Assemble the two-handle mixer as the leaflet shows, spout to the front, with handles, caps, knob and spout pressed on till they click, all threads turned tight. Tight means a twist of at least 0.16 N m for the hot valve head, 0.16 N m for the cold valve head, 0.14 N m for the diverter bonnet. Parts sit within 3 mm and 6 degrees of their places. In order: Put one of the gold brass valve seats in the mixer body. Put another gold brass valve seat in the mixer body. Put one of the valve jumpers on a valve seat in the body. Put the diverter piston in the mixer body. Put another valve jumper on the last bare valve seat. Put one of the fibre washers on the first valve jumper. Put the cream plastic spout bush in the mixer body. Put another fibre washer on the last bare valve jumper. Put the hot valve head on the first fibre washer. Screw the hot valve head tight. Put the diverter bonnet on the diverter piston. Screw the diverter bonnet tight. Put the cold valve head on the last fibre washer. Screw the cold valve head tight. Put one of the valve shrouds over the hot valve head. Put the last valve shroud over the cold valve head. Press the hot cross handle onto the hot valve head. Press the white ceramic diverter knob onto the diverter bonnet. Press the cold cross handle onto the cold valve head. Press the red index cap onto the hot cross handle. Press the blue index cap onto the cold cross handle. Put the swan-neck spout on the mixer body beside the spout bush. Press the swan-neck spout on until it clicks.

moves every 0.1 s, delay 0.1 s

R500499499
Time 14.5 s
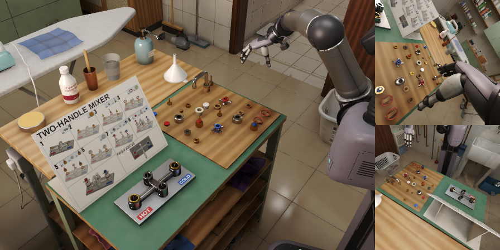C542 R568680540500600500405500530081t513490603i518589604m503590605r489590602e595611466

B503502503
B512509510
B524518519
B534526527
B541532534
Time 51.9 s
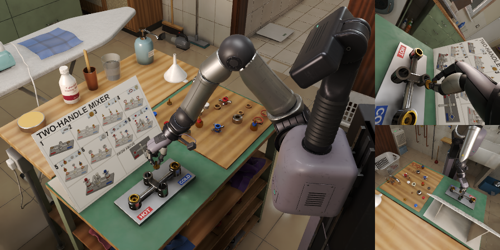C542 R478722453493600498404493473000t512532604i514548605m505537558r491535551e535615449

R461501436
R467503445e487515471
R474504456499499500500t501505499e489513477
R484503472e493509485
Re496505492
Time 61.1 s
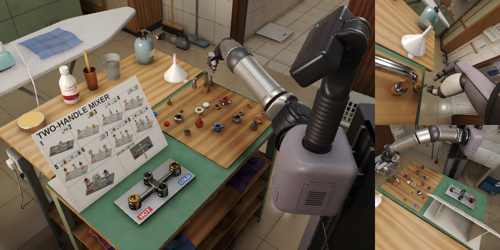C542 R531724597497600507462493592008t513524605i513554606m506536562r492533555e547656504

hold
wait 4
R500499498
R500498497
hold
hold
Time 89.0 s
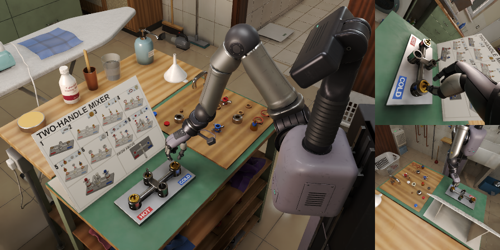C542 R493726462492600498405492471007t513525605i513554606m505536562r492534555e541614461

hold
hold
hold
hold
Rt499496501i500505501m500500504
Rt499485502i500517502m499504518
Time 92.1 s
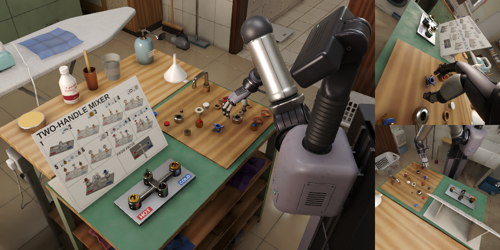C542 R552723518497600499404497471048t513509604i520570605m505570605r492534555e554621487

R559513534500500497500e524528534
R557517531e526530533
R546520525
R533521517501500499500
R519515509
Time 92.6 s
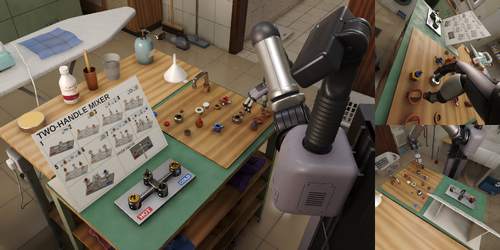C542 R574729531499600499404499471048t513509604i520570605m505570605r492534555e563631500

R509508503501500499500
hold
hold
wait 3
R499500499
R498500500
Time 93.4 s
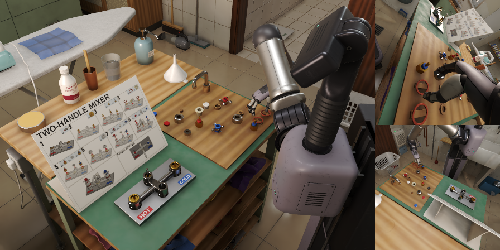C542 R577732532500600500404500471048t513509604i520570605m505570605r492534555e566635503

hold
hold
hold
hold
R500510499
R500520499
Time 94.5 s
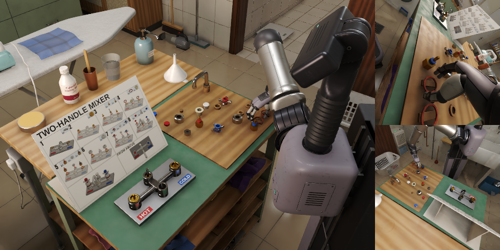C542 R577742532500600499404500471048t513509604i520570605m505570605r492534555e568641506

hold
R500501499
Rt500505500i500496500m500496500
Ri500495500m500495500
Rt500505500i500495500
Rt500504500i500495500m500495500
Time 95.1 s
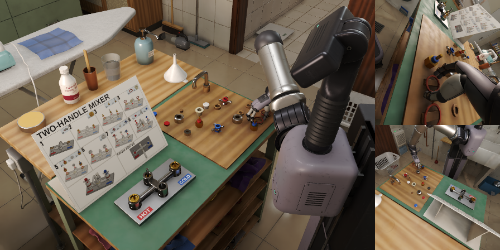C542 R577744532500600500404500471042t513512604i520567606m505567605r492534555e569643507

Rt500504500i500495500m500495500
Rt500499500i500495500
Rt500502500i500499500m501500500
Rt500508499i500498499m500499499r500500498
hold
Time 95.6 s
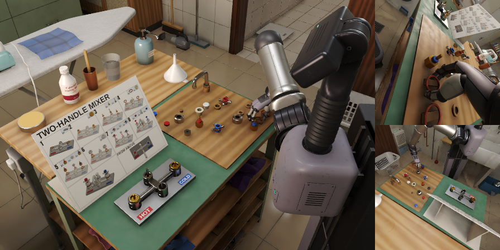C542 R577744532500600500404500471037t513513605i520562606m505562605r492534555e569643507

Rt501509499i499496499m500497499r500500497
Rm500496499
Rt501507499r500500498
Rr500500498
Rr500500498
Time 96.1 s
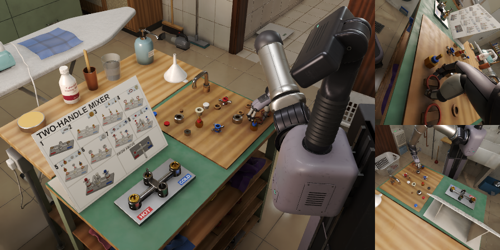C542 R577744532500600500404500471035t513515604i520563605m505563605r492534552e569643507

hold
R499497499r500501498
R499485499
R498471498e493481490
R490458492e486470482
R478453484e480462474
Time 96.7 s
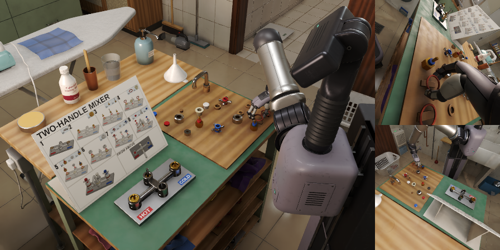C542 R577740532500600500404500471035t513515604i520563605m505563605r492535549e568640506

R464458475e474461467
R453466467e472463463
R447475462e472467461
R444481459e474470460
R444486457
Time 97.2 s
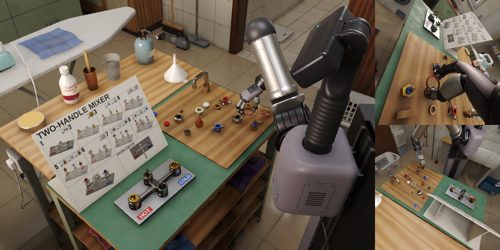C542 R561724522500600500404500471035t513515604i520563605m505563605r492535549e558625493

R443488455
R444490454
R444492454
R445493453
R445494453e487487459
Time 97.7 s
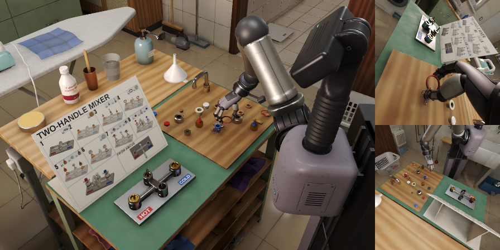C542 R538720505500600500404500471035t513515604i520563605m505563605r492535549e549616477

R446495452e489488459
R446496451e490491460
R447496450e490494460
R447497450e490496460
R448498449e490498461
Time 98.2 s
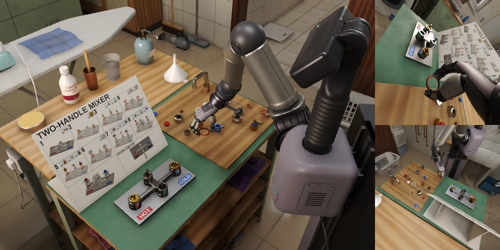C542 R516719486500600500404500471035t513515604i520563605m505563605r492535549e543612460

R448499449
R449499448
R449500447
R450501446
R451502446
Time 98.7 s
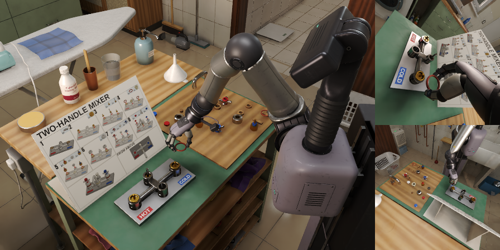C542 R498719469501600500404501471035t513515604i520563605m505563605r492535549e539612445

R451503445e493507482
R452504445e492507489
R453505445e491508499
R453506445e487512497
R454508445
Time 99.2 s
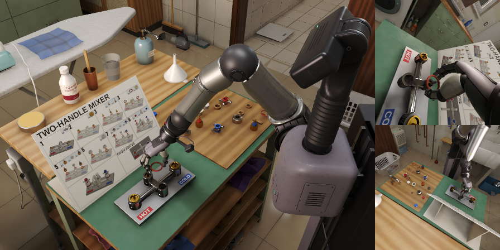C542 R476721446501600500404501471035t513515604i520563605m505563605r492535549e536615437

R457511447
R465514455e480521491
R474516466e482520494
R485512479e488514497
hold
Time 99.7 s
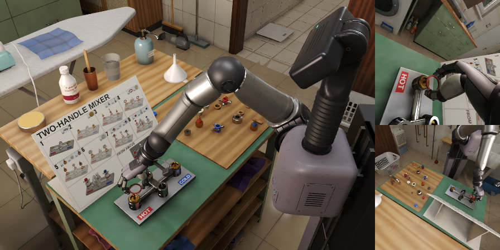C542 R461726428501600500404501471035t513515604i520563605m505563605r492535549e528622435

hold
hold
hold
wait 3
R501499501
hold
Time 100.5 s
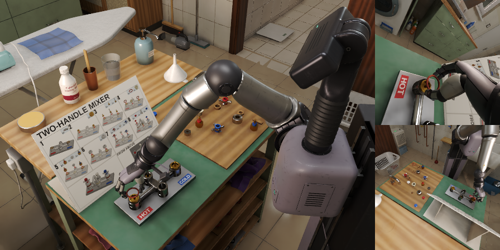C542 R460727426500600500404500471035t513515604i520563605m505563605r492535549e527624435

hold
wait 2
R501501499
R501503499
R501505499
R501506499
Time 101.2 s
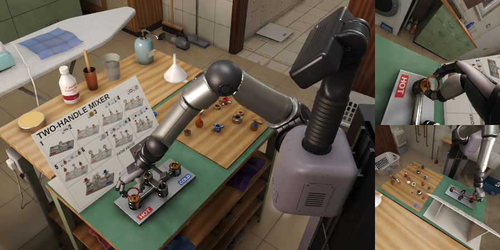C542 R460727427500600500404500471035t513515604i520563605m505563605r492535549e527625434

R501507499t499507499i500496500m500497500r500501499
R501507499
R501507500e496505498
R500507500e496505499
R500507500e496505500
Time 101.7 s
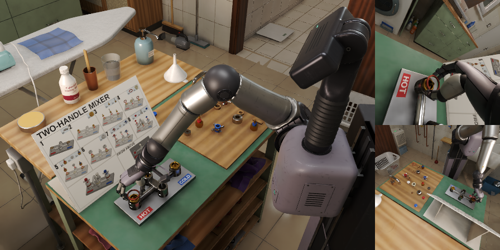C542 R460730427500600500404500471035t512515604i520563606m505563605r492536548e525627432

R500507500e496505499
R501506499t502507499m500496499e497504501
R501505499e497503503
R501503499e498502504
R501503500e498502504
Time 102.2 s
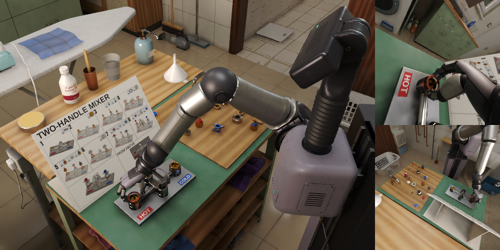C542 R460733427500600500404500471035t513515604i520563606m505563605r492536548e524628432

Re498502502
R500502499
R500502499
R501503499
hold
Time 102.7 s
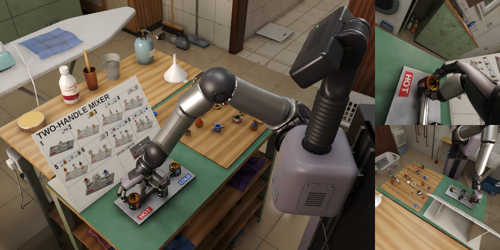C542 R460734427500600500404500471035t513515604i520563606m505563605r492536548e523629433

R501501500
hold
hold
Rt500505499i500497499m500498499
Rt500501500i500499500m500499500
Rt500499500i500501500m500501500
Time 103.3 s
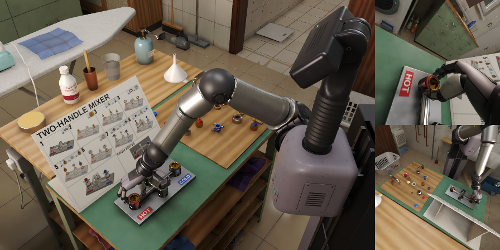C542 R460735427500600500404500471036t513515604i520563605m505563605r492536548e523629433

Rt500498500i500503500m500502500
Rt500497500i500504500m500504500
Rt500496500i500504500m500504500
Rt500497500i500504500r500500501
Rr500499504
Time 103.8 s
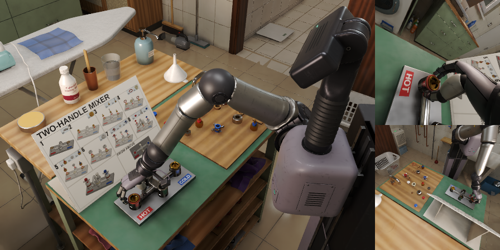C542 R460735427500600500404500471042t513512604i521567606m505567605r492536548e523630433

Ri499501500r500498505
Rr500498505
Rr500499504
hold
hold
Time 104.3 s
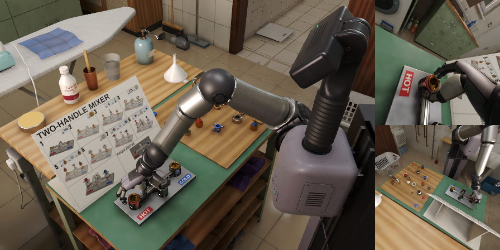C542 R460735427500600500404500471046t513510604i520569606m505568605r492534555e523630433

R501484499r500500501
R502470502t499501500
R508461516t500505500i500498500m500498500r500500499
R516462533t500502500r500500501
R524470549t500504500m500498500r500500499
R528478559t500499500r500500501
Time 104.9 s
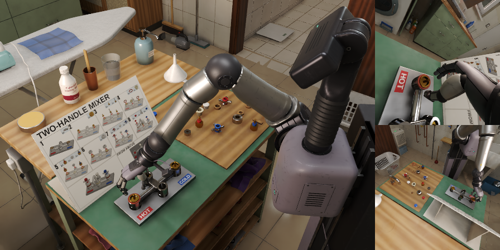C542 R462725431500600500404500471042t513513604i520568606m505567605r492534555e528622442

R531485563
R532490565e537495576
R532493565m500501500e537498564
R533496565e531496540
R533497565e524494520
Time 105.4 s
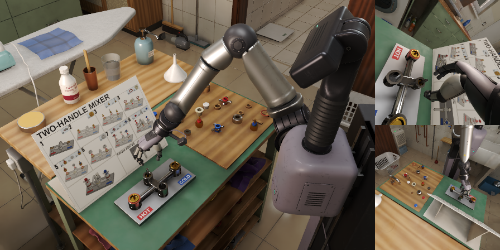C542 R473718456500600500404500471042t513512604i520567606m505566605r492534556e541616468

R534498565
R533498565
R533499566
R532500567e510503515
R532501567501500500500e510506518
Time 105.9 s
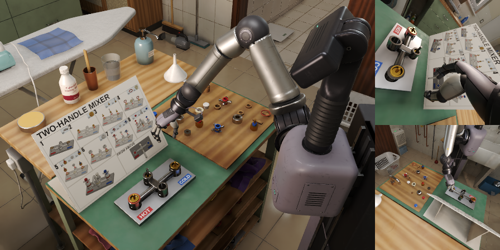C542 R486718482500600499404499471042t513512604i520567606m505567605r492534556e549615475

R532502567e509509521
R533503567e507512522
R532504567e506516524
R532506567e505519526
R532508566e505523528
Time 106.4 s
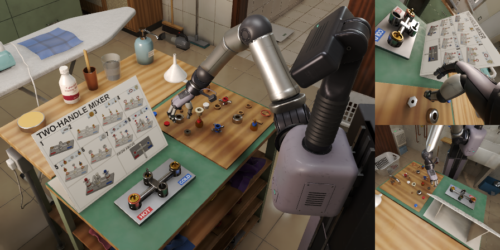C542 R499719509499600500404499471042t513512604i520567606m505567605r492534556e553618483

R532510566e505527530
R532513565e506532532
R530516561e507536532
R525520550e507535529
R519521536e506531523
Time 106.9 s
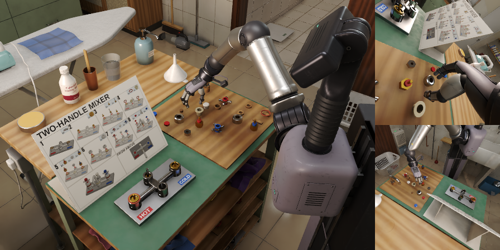C542 R510722533499600500404499471042t513512604i520567606m505567605r492534556e555629495

R511516521e504521514
Re502512508
hold
R501500500
hold
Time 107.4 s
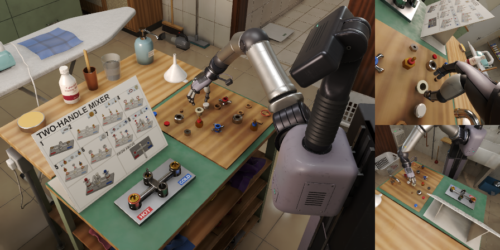C542 R516729545500600500404500471042t513512604i520567606m505567605r492534556e556637501

hold
hold
hold
R499499498
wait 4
R500509499
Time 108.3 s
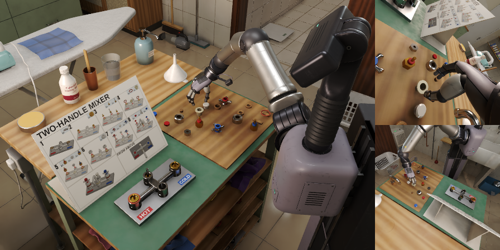C542 R516729545500600500404500471042t513512604i520567606m505567605r492534556e556637501

R500520499
R500527499500500499500
R500528499
R501522499
R501515499
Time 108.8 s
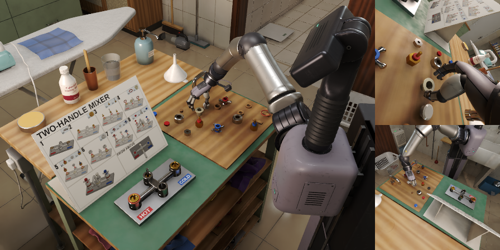C542 R516737545500600500404500471042t513512604i520567606m505567605r492534556e556642503

R501508499
hold
hold
Rt500504500i500496500m500496500
Rt500505500i500495500m500495500
